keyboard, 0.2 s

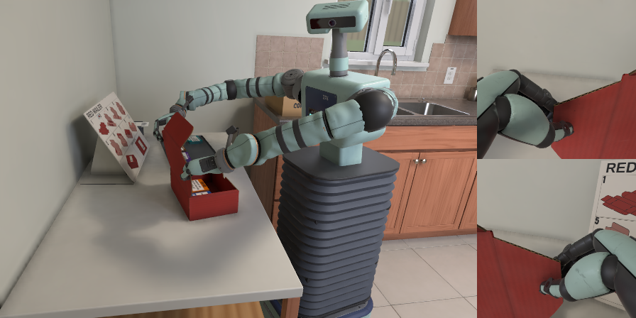R -249 380 1162, 17 64 -75, -97 0 -22, 3, tips 13 34 105, 18 51 105, 3 48 106. L -117 379 848, -42 64 64, 84 0 54, 0, tips 13 -33 104, 17 -44 105, 4 -44 105. Base. Camera 1359, 2 36 93, 100 -5 0

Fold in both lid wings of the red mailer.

R> x3 thumb 0 -1 1 index 0 -2 0 L> index 0 1 -1 middle 0 1 0
